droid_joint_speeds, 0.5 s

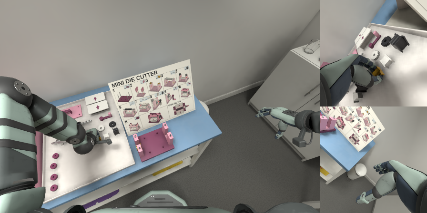R joints 139 105 58 119 71 1 -94, 389 -412 240, 2 -1 -100, 94 34 1, 81, tips 13 -10 103, 18 89 104, 4 90 105, -10 90 102. L joints 103 27 7 113 13 48 0, 428 316 20, 0 1 -100, -92 -39 -1, 18, tips 13 -25 104, 17 -53 105, 4 -57 105, -11 -50 102. Torso joints 840. Base. Head 0 55. Camera 127 -1 742, 58 0 -82, -1 -100 0

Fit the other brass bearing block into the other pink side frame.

[0.00, 0.00, 0.00, 0.00, 0.00, 0.00, 0.00, 0.00, 0.000, 0.000, 0.000, 0.000, 0.000, 0.000, 0.000, 0.000, 0.000, 0.000, 0.000, 0.000, -0.02, 0.02, -0.07, 0.18, -0.07, 0.20, -0.02, 0.96, 0.000, 0.000, 0.000, 0.000, 0.000, 0.000, 0.000, 0.002, -0.001, 0.000, 0.002, 0.000, 0.000, 0.000, 0.000, 0.000, 0.00, 0.00]
